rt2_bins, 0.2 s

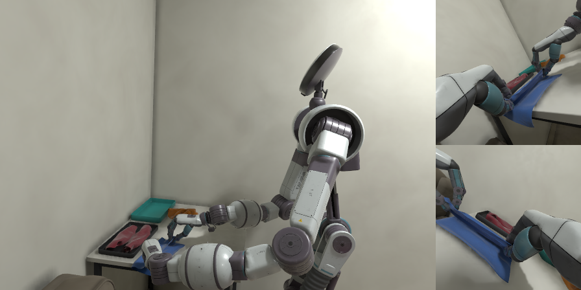R 668 100 41, 52 3 -86, 85 7 52, 0, tips 20 49 152, 27 65 155, 6 64 154. L 697 308 38, 34 -54 -77, -55 55 -63, 0, tips 22 -49 153, 30 -67 154, 6 -61 154. Base. Camera 266 1400 704, 16 -98 -14, -98 -17 6

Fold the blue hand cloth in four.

0 123 129 125 126 147 128 255 128 128 128 128 128 128 128 128 128 123 128 125 133 132 126 255 128 128 128 128 128 128 128 128 128 128 128 128
